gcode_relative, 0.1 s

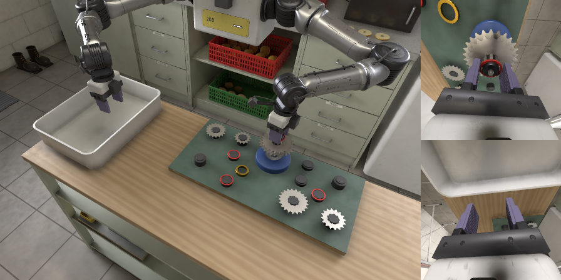R 602 -151 191, 0 0 -100, -100 -6 0, 55. L 416 376 148, 0 0 -100, -99 14 0, 40. Base. Camera 1103 520 813, -60 -35 -72, -50 87 0

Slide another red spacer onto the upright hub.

T2 G91 G1 X0.1 Y0.1 Z-1.0 A0.0 B0.0 C7.5 S29.4
